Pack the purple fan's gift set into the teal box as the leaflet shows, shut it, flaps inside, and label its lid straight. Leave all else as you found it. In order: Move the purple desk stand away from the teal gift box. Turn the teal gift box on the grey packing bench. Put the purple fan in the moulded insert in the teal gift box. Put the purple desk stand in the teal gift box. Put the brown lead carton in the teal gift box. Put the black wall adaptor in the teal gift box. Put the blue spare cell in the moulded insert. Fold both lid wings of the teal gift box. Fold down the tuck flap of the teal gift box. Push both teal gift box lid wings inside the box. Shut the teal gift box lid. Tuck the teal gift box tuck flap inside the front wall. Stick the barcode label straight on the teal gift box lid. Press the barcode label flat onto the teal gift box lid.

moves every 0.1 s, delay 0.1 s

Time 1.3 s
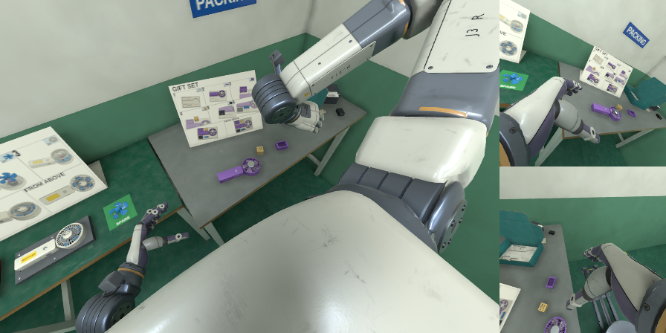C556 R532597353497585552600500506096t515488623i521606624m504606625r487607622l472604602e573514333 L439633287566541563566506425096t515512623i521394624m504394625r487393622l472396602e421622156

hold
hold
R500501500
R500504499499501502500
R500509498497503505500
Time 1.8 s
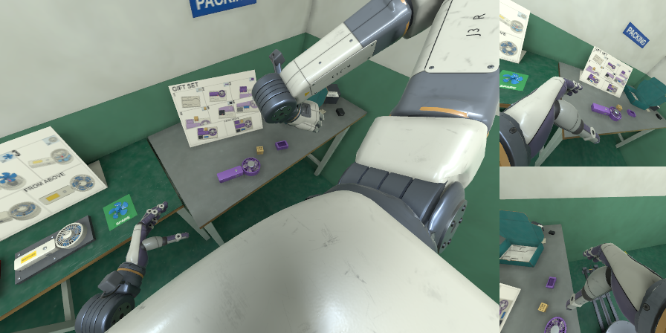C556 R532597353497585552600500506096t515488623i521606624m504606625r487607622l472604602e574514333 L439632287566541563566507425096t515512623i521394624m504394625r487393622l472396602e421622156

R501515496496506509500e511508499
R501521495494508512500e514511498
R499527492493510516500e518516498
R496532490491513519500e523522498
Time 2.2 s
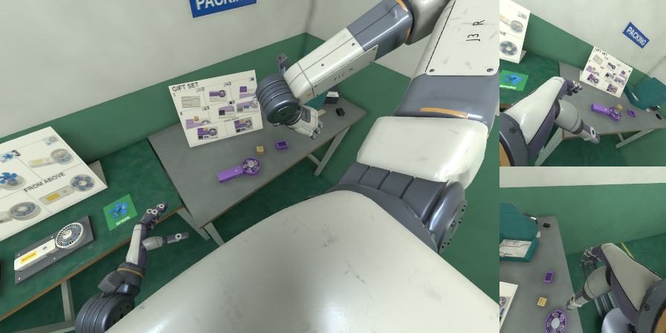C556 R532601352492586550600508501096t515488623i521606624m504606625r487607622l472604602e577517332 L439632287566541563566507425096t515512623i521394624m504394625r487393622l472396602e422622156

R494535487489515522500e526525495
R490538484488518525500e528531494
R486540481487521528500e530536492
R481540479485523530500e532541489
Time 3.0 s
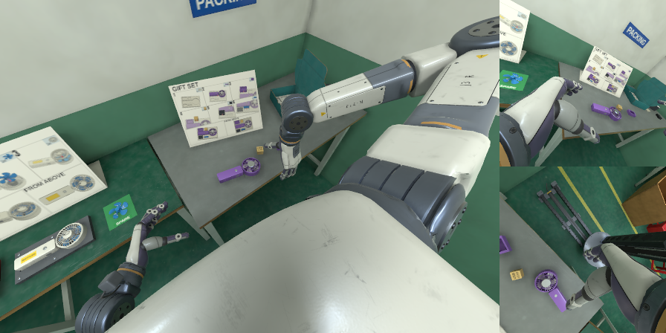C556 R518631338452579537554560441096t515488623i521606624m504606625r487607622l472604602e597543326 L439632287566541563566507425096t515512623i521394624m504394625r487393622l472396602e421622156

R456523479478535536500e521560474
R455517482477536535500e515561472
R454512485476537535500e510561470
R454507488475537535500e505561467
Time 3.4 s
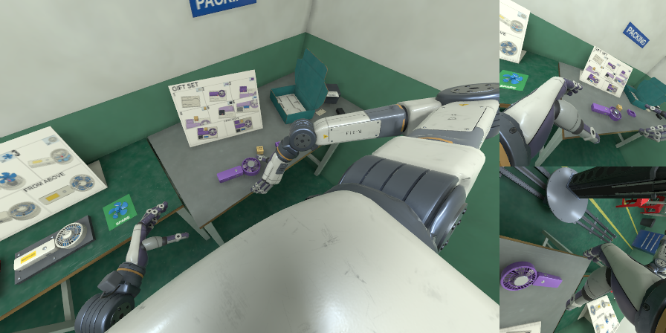C556 R501640331437564544491550414096t515488623i521606624m504606625r487607622l472604602e605566317 L439632287566541563566507425096t515512623i521394624m504394625r487393622l472396602e421622156

R457505490473537534500e500560465
R460501493472536533500e495559463
R464500495472536532500e490556462
R468500496473534530500e485553462
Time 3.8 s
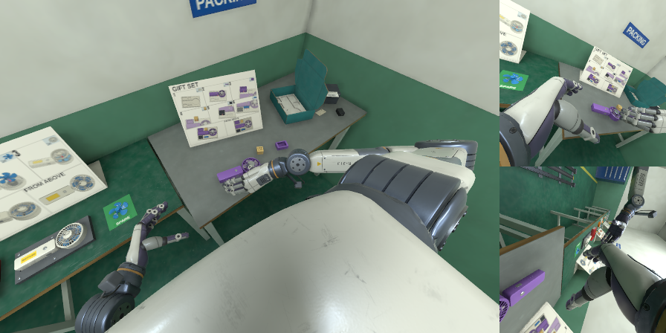C556 R484642328436551557435502424096t515488623i521606624m504606625r487607622l472604602e606589303 L439632287566541563566507425096t515512623i521394624m504394625r487393622l472396602e421622156

R472500496473532529500e481550462
R475500496473530527500e478546463
R478500495474529526500e475541465
R480501494475527524500e473537467
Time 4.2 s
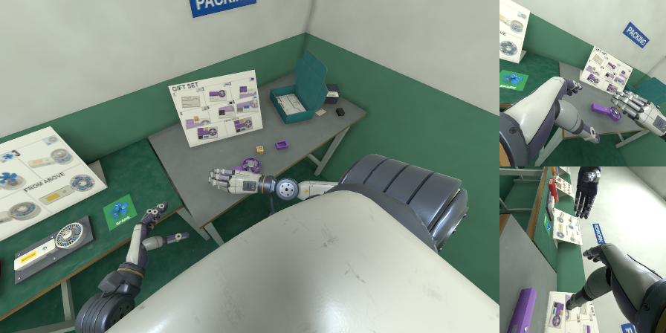C556 R474642327443550565419451467096t515488623i521606624m504606625r487607622l472604602e599609289 L439632287566541563566507425096t515512623i521394624m504394625r487393622l472396602e421622156

R483502492477524521500e473532468
R485502492479522519500e473528470
R487502491481519517500e474523473
R489503490483517515500e476519477
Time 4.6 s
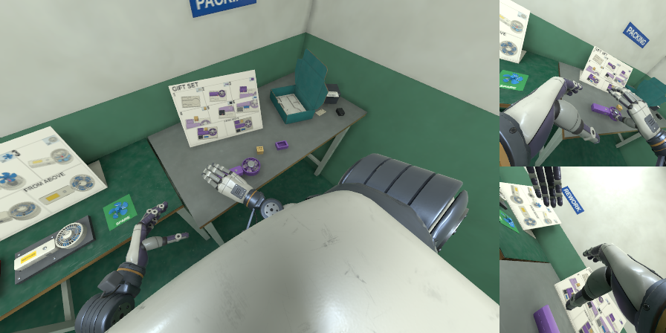C556 R467642325450555567435425513096t515488623i521606624m504606625r487607622l472604602e588622276 L439632287566541563566507425096t515512623i521394624m504394625r487393622l472396602e422622156

R491502490485514513500e478515480
R492502491487512511500e481512483
R493502493490510508500e484509486
R495501494493508506500e487507490
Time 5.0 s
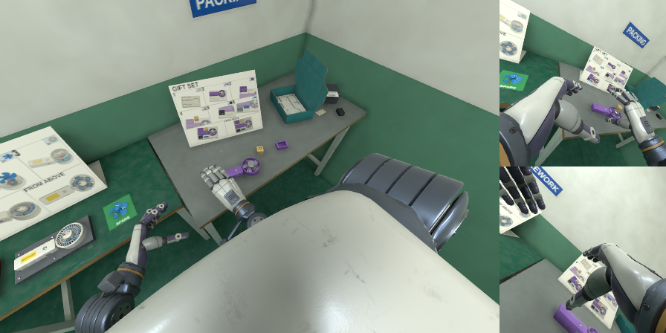C556 R463643321453560565456420541096t515488623i521606624m504606625r487607622l472604602e579628268 L439632287566541563566507425096t515512623i521394624m504394625r487393622l472396602e422622156

R497500496495505504500
R499500498
hold
R500500500
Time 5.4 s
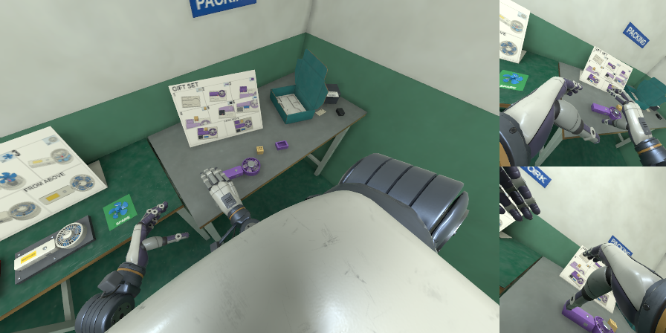C556 R462644319454562564464421550096t515488623i521606624m504606625r487607622l472604602e576630265 L439632287566541563566507425096t515512623i521394624m504394625r487393622l472396602e422622156

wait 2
B500498500
B500493499
B500485498
B500477496
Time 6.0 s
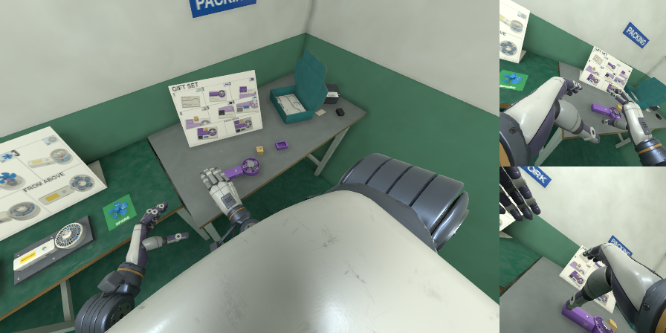C556 R462644319454562564464421550096t515488623i521606624m504606625r487607622l472604602e576630266 L439632287566541563566507425096t515512623i521394624m504394625r487393622l472396602e422622157

B500469495
B500461494
B501454493
B501448491
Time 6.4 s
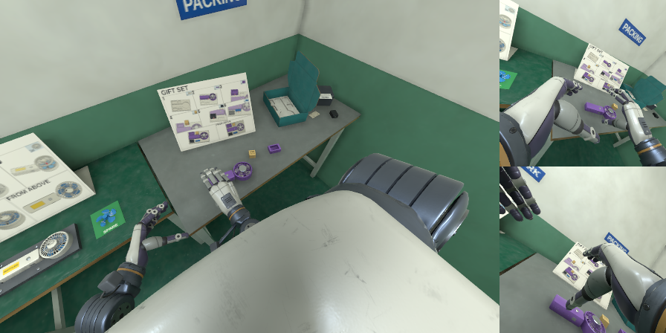C556 R462644319454562564464421550096t515488623i521606624m504606625r487607622l472604602e576630265 L439632287566541563566507425096t515512623i521394624m504394625r487393622l472396602e422622157

B501442490
B502437490
B503433490
B503429489
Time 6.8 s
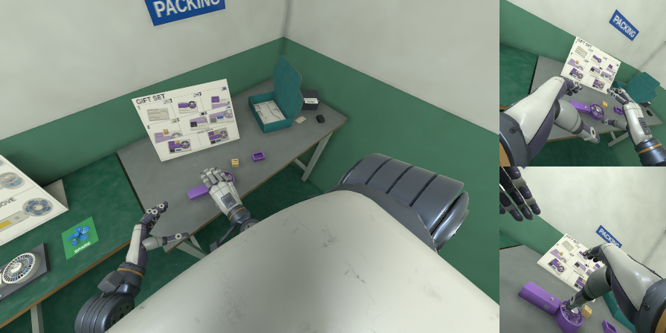C556 R462644319454562564464421550096t515488623i521606624m504606625r487607622l472604602e576630265 L439632287566541563566507425096t515512623i521394624m504394625r487393622l472396602e422622157

B503427488
B504425487
B505423487
B506424488
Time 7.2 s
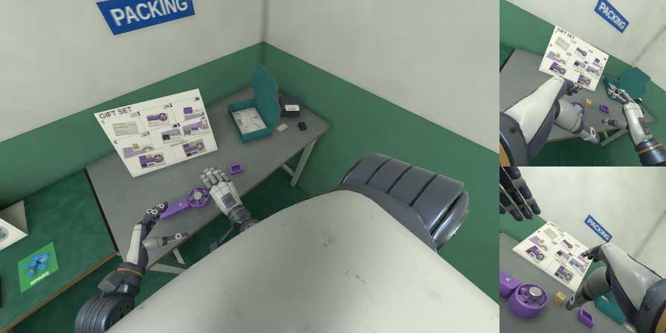C556 R462644319454562564464421550096t515488623i521606624m504606625r487607622l472604602e576630266 L439632287566541563566507425096t515512623i521394624m504394625r487393622l472396602e422622157

B507425488
B507427488
B507429488
B508432489
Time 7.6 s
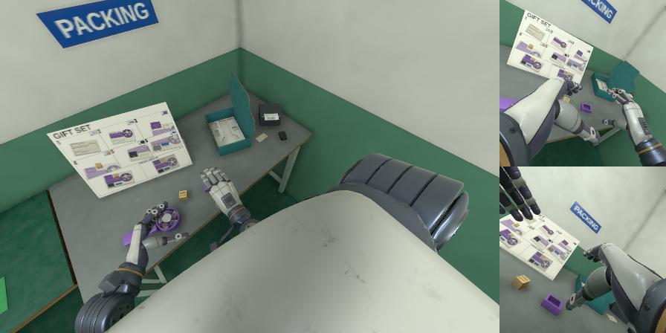C557 R462644319454562564464421550096t515488623i521606624m504606625r487607622l472604602e576630265 L439632287566541563566506425096t515512623i521394624m504394625r487393622l472396602e422622156

B508437490
B507443491
B507448492
B506455493
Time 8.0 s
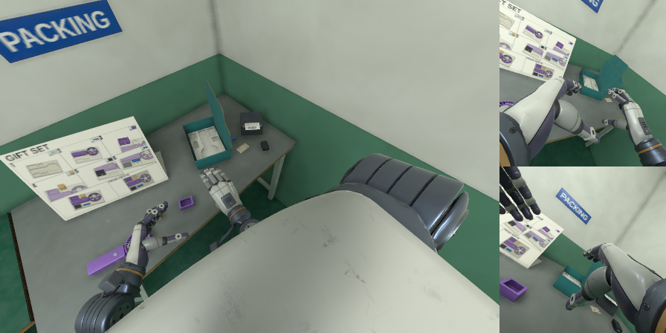C557 R461644319454562564464421550096t515488623i521606624m504606625r487607622l472604602e575630265 L439632287566541563566506425096t515512623i521394624m504394625r487393622l472396602e421622156

B505462494
B505469495
B504477496
B502484497
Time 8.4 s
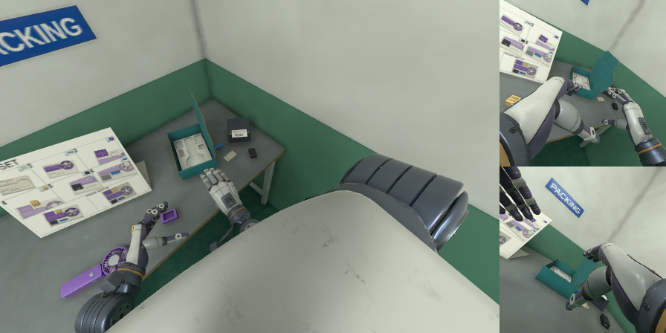C557 R461644319454562564464421550096t515488623i521606624m504606625r487607622l472604602e575630265 L439632287566541563566507425096t515512623i521394624m504394625r487393622l472396602e421622156

hold
hold
hold
hold
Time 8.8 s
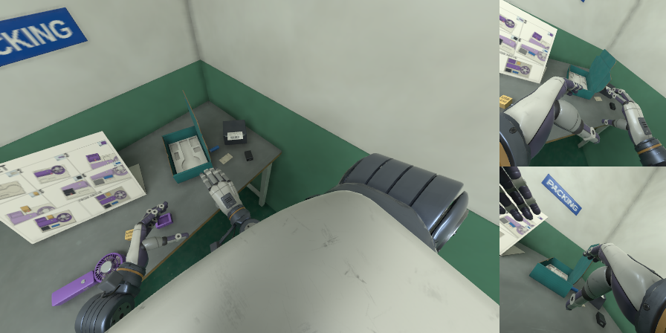C556 R461644319454562564464421550096t515488623i521606624m504606625r487607622l472604602e575630265 L439632287566541563566507425096t515512623i521394624m504394625r487393622l472396602e421622156

hold
hold
hold
hold
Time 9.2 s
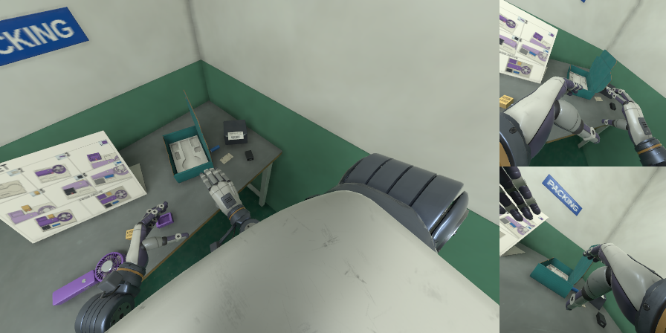C556 R461644319454562564464421550096t515488623i521606624m504606625r487607622l472604602e575630265 L439632287566541563566507425096t515512623i521394624m504394625r487393622l472396602e421622156

hold
hold
Li499500500m500513500r500505501
Li496500500m500539491r500528499l501515506
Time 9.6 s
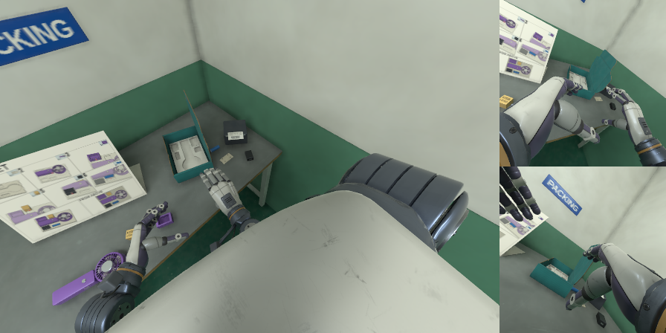C556 R462644319454562564464421550096t515488623i521606624m504606625r487607622l472604602e576630265 L439632287566541563566507425096t515512623i521394624m504394625r487393622l472396602e422622156

Li495500500m501556468r501560478l505546502
Li496500500m502545454r502558452l507563477
Lm502522461r504532448l506546454
Lm501505480r502507468l503517460
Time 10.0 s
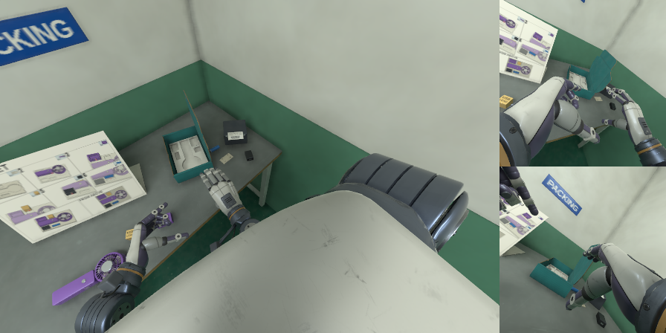C556 R462644319454562564464421550096t515488623i521606624m504606625r487607622l472604602e576630265 L439632287566541563566507425074t515512623i516395624m505451595r488453599l475444603e422622156

Lr500500489l501501482
Lm500500498l500498495
L497503501499501501500t500491501i499514501r500500499l501499496
L488512505497503504500t500488501i499517501
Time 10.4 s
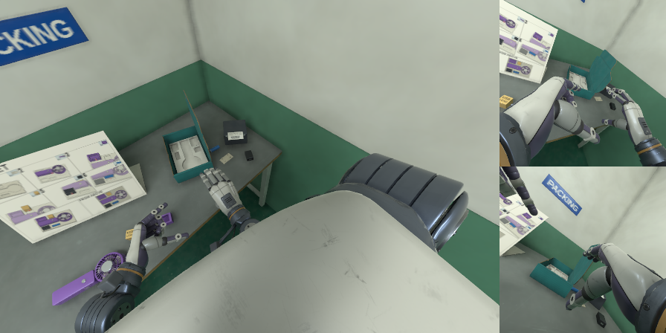C556 R462644319454562564464421550096t515488623i521606624m504606625r487607622l472604602e576630265 L439632287566541563566507425072t515512623i516395624m506456575r490460567l478462564e422622156

L479522509495505506500t500486501i500514501
L470530512493506509500t500488500
L466534513491507510500t500488500i500506500
L464536513490508511500t500494500i500504500
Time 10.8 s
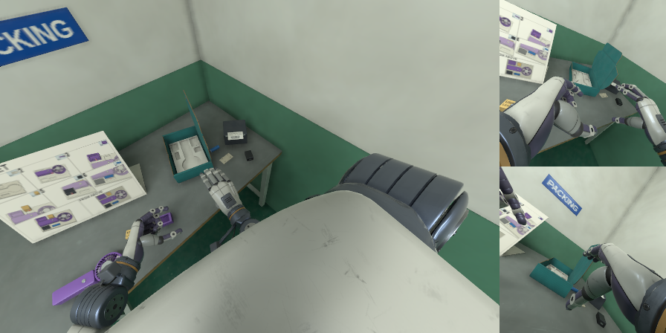C556 R462644319454562564464421550096t515488623i521606624m504606625r487607622l472604602e576630265 L433640290566549556562507421048t515497624i515412626m506456574r490460566l479461560e410620161

L463537513490509511500t500496500i500504500
L463537513490508511500t500494500i500506500m500500499r500500499l500500499
L463536513490508511500t500499500i500501500m500501500r500500499l500501500
L466535513491508511500t500495500i500506500m500500499l500500499
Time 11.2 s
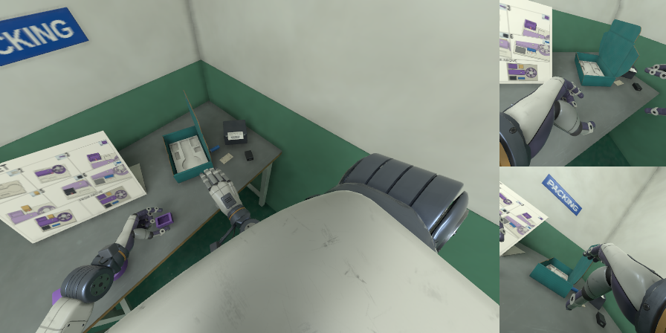C556 R462644319454562564464421550096t515488623i521606624m504606625r487607622l472604602e576630265 L418655295563565542551505414037t515489624i515418626m506456574r490460566l479461560e392614172

L469531512492507510500t500502500i500498500m500500501r500500501l500500501
L476525509493505508500l500500501
L484517506495504505500l500500501
L492509503t500501500
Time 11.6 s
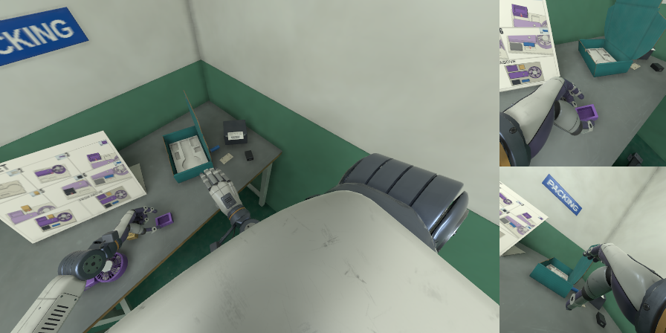C556 R462644319454562564464421550096t515488623i521606624m504606625r487607622l472604602e576630265 L406668299558577528543501410036t515488624i515419626m506457574r490460566l479461560e384610184

Ll500500499
hold
hold
hold
hold
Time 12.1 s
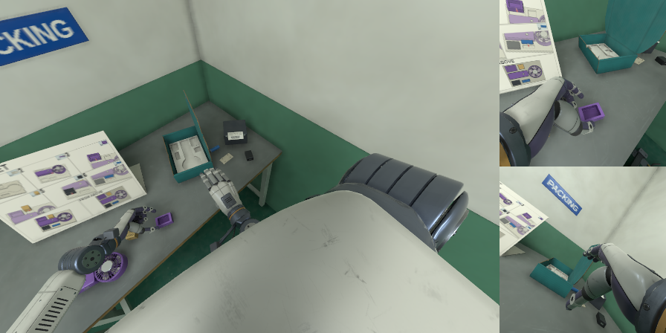C556 R462644319454562564464421550096t515488623i521606624m504606625r487607622l472604602e576630265 L404670300556579525541500409037t515489624i515418626m506457575r490460566l478461559e383610186

hold
L503507501
L506514503
L508518503
L507516504
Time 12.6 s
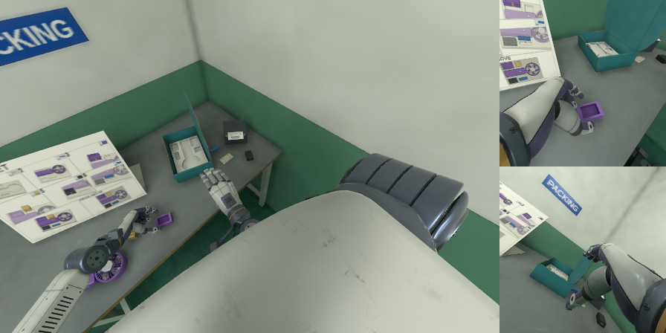C556 R462644319454562564464421550096t515488623i521606624m504606625r487607622l472604602e576630265 L405673301557579525541500409037t515489624i515418626m506457575r490460566l478461559e384612187

L507516503
L507514503
hold
hold
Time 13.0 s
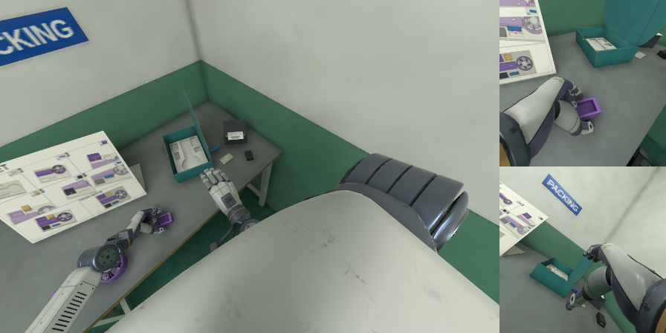C556 R462644319454562564464421550096t515488623i521606624m504606625r487607622l472604602e576630265 L408679302556579525541500409037t515489624i515418625m506457575r490460566l478461559e387615189

hold
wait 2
L500501500
hold
hold
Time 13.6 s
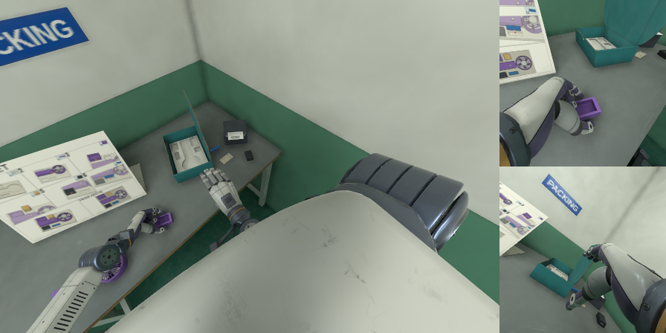C556 R462644319454562564464421550096t515488623i521606624m504606625r487607622l472604602e576630265 L408679302556579525541500409037t515489624i515418625m506457575r490460566l478461559e387615189

hold
Lt500494500i500506500
Lt500488500i500512500
Lt500488500i500512500
Lt500491500i500506500
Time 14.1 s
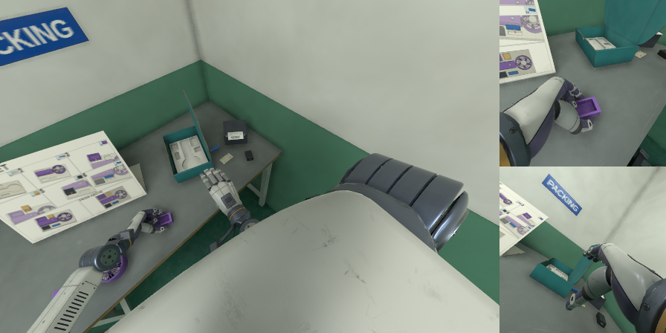C556 R462644319454562564464421550096t515488623i521606624m504606625r487607622l472604602e576630265 L408679302556579525541500409025t515481625i515426626m506457575r490460566l478461559e387615189

Lt500501500
Lt500497499i500507499m500500498r500500499
Lt500492498i501511498m500500497r500500497l501500497
Lt501489497i502512497m500500497
L500497500t501489498m500500497r500500497
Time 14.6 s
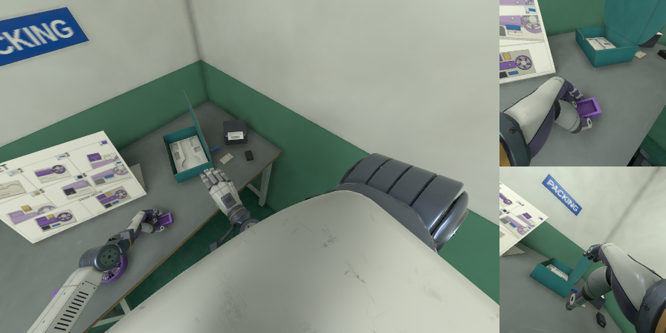C556 R462644319454562564464421550096t515488623i521606624m504606625r487607622l472604602e576630265 L408679302556579525541500409023t515480625i515429626m506457573r490460566l478461559e387615189

L500486500t501487498i501512498m500500497r500500497l501499497
L499472500m500500497r500500497
L494462498500499500500m500500497r500500497
L487460496500497500500i501513497m500500497r500500497l500500498
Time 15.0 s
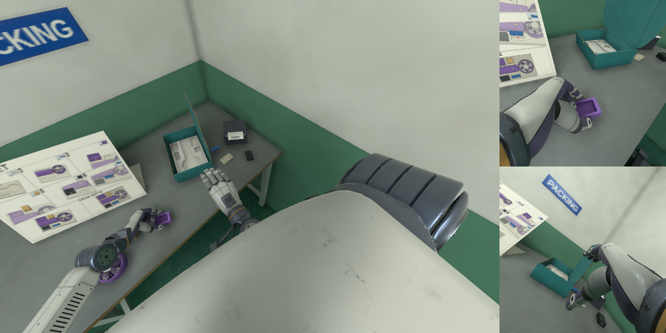C556 R462644319454562564464421550096t515488623i521606624m504606625r487607622l472604602e576630265 L408675302556579525541500409022t515479624i515429626m506456569r490460561l479460555e386614188

L471470491500494500500
L455482487500492500500m500500497r500499497l500500498
L444493484500490500500
L441497483500490500500
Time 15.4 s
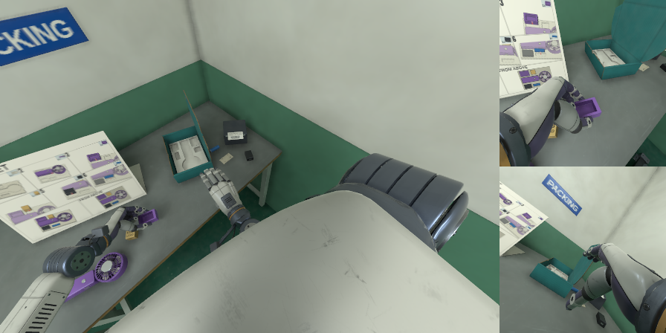C556 R461644319454561564464421550096t515488623i521606624m504606625r487607622l472604602e575630265 L398662299554579529547500412022t515479624i514430626m506456566r491460558l479460553e382608182

L441500483500489500500m500499498r499499499l500499499
L441500483500489500500
L442501483500489500500
L442502483500489500500r500498499l500499500
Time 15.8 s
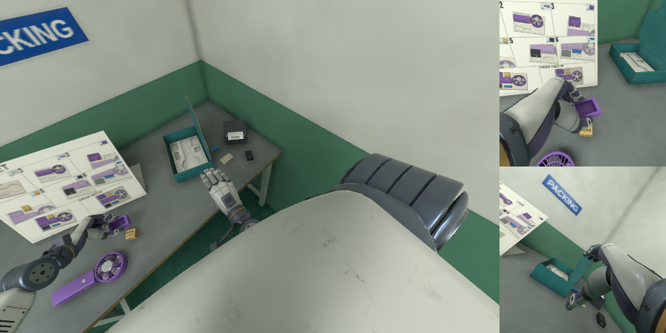C556 R462644319454562564464421550096t515488623i521606624m504606625r487607622l472604602e576630265 L375662293550579537559500420022t515479624i514430626m506456563r490459557l479459551e378601178

L448509485500490500500
L457516488500492500500
L474527492500495500500
L487532496
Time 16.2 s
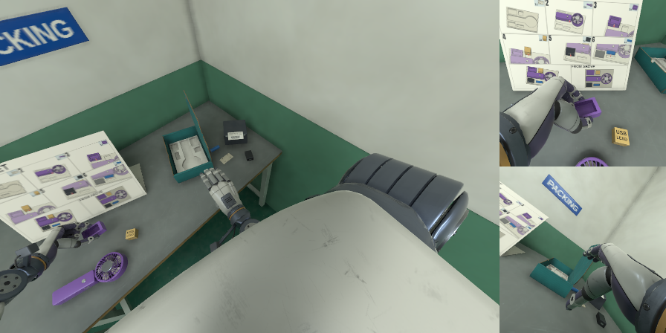C556 R462644319454562564464421550096t515488623i521606624m504606625r487607622l472604602e576630265 L354665288545579543569500428022t515479624i514430626m506455563r490457556l478458551e378600177

L498532499
L500524501
L500517500
L500512500
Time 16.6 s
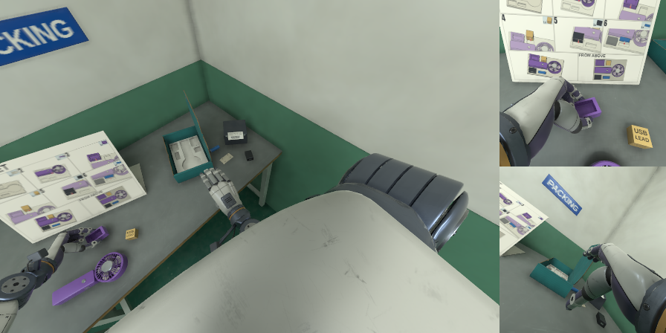C556 R462644319454562564464421550096t515488623i521606624m504606625r487607622l472604602e576630265 L351676287544579544571500429022t515479624i514430626m506455563r490457556l478458551e382607181

hold
L501503500
L500500500
hold
hold
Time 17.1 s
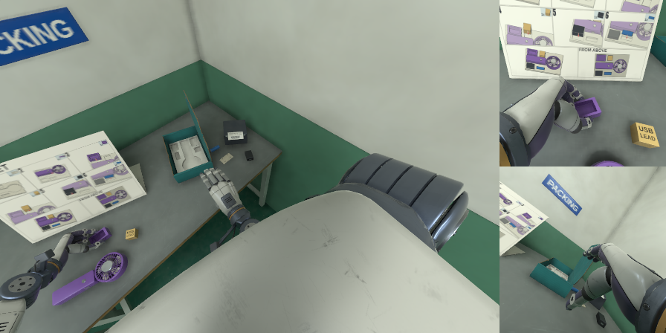C556 R462644319454562564464421550096t515488623i521606624m504606625r487607622l472604602e576630265 L351679287544579544571500429022t515479624i514430626m506455563r490457556l478458551e383609183

Lt500494499i501506499
Lt499500500i500501500
Lt500502500i500498500
Lt500504500i500496500
Lt500508500i500490500m500501503r500501502l500501501
Lm500501506r500503503l500500503
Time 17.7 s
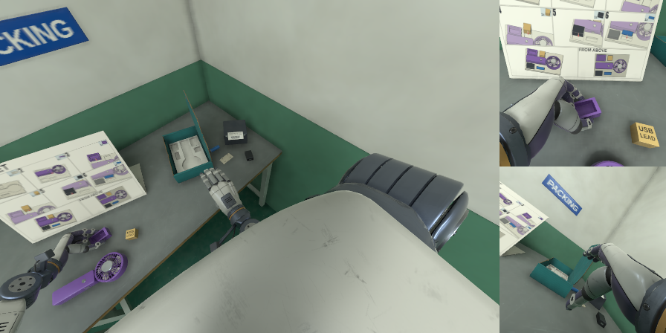C556 R462644319454562564464421550096t515488623i521606624m504606625r487607622l472604602e576630265 L351679287544579544571500429026t515482624i514427626m506455563r490457556l478458551e383609183

Lt500503500i500495500m500500507r500502506l500501504
Lm500500506r500501504
L500493500i501501500m500500505l501502505
L500479500m500500504r500500502l501502503
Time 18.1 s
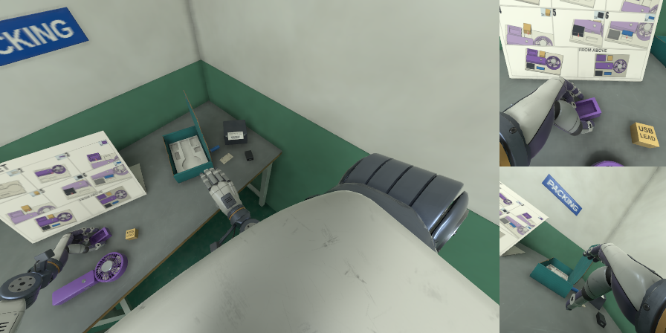C556 R462644319454562564464421550096t515488623i521606624m504606625r487607622l472604602e576630265 L351679287544579544571500429036t515488625i514419626m506456570r490460561l478459555e383609183

L500469500r500500502l501501503e485477488
L500468500r500500502
L500477500r500500502
Lr500500502l500500501
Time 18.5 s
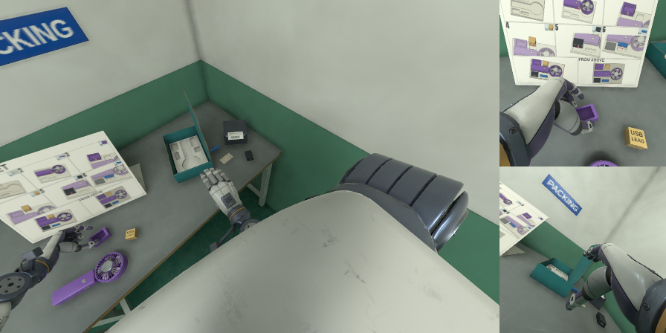C556 R462644319454562564464421550096t515488623i521606624m504606625r487607622l472604602e576630265 L351671287543579544571500429035t515487625i515420626m506456574r490460563l479461559e379602179

L500497500r500500502
hold
hold
hold
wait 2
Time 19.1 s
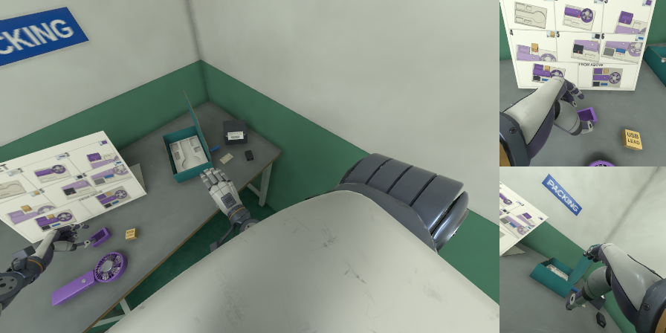C556 R462644319454562564464421550096t515488623i521606624m504606625r487607622l472604602e576630265 L350667287544579544571500429035t515487625i515420626m506456574r490460566l479461560e378600178

hold
Ri501500500r500492501l500499501
Ri502500500m501500500r500462496l502480507
Ri502500500m502500500r502437471l505448498
Rr502447450l507438471
Rr502475452l505460452
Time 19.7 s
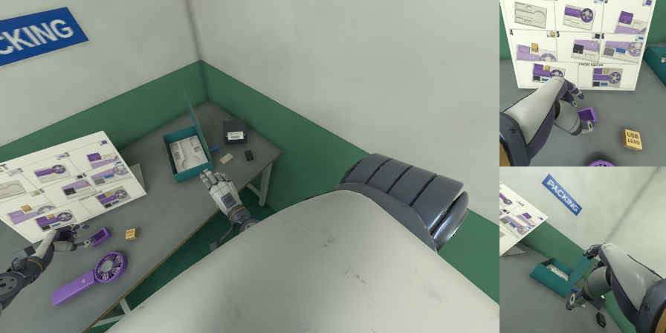C556 R462644319454562564464421550096t515488623i523606624m505606625r488552605l475564607e576630265 L350667287544579544571500429035t515487625i515420626m506456574r490460566l479461560e378601178

Rr501496474l502488465
Rl500501483
Rr500500498l501500497
R495499501497501499500t500511501i500485501m500488500r500500498l500500497
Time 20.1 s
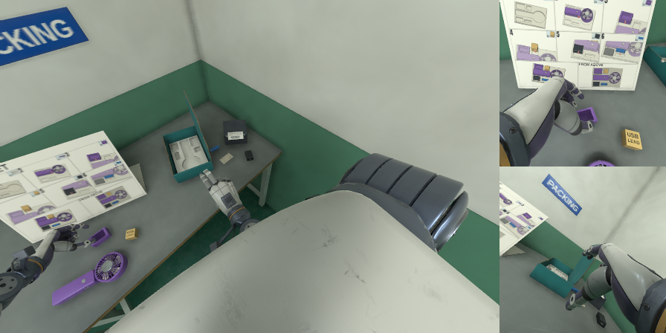C556 R462644319454562564464421550096t515488623i523606624m506606625r490540568l479539562e576630265 L351667287544579544571500429035t515487625i515420626m506456574r490460566l479461560e378601178

R485498504493502498500t500512501l500500498
R475498508488502497500t500514501i501488500m500488500
R469501514484502496500t500512500i501489500m500488500
R468504518482502495500t500512500i500488500m500488500
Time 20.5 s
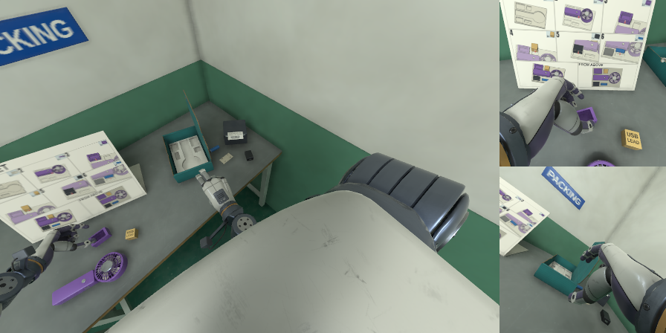C556 R455644321457569558463428559074t515502624i524590625m506593625r490540566l478539560e569633264 L350667287543579544571500429035t515487625i515420626m506456574r490460566l479461560e378601178

R470507522481501495500t500512500i500488500m500488500e459511523
R473508524480501495500t500511500i500488500m500488500e461508532
R474510526480500496500t500510500i500489500m500488500e466503544
R475511527481500496500t500509500i500495500m500489500e468499547
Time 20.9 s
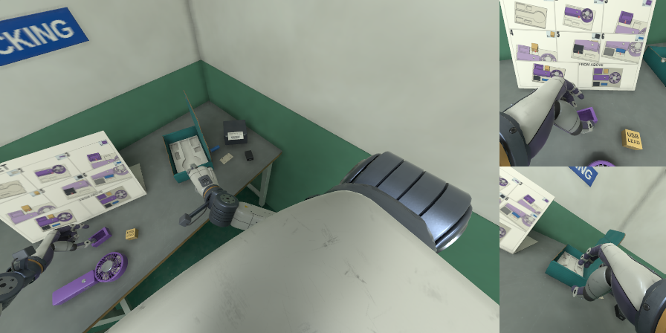C556 R444647329463584538461448576044t515516625i524574626m506577625r490540566l478539560e553638272 L350667287543579544571500429035t515487625i515420626m506456574r490460566l479461560e378600178

R476512529481500496500t500504500i500497500m500495500e468496544
R477512530480500496500t500503500m500497500e467494537
R478513529480500496500i500498500e470489542
R479513530481500496500t501509498i499495499m500495498r500501499l501500498e473485545
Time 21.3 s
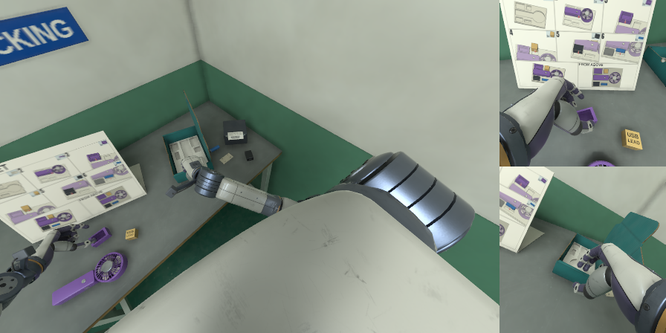C556 R435652340467593515459472587031t515523625i524569626m506569625r490540566l478539560e541637288 L351667287543579544571500429035t515487625i515420626m506456574r490460566l479461560e378601178

R480514531481500496500t500504499i500498499m500498499r500501500l501500500e473485539
R482513528483500497500t500501500i500501500m501501500e474487527
R485510521487500498500t499497501r500500501l500500501e480488522
R491506513492500499500m500502501e489490518
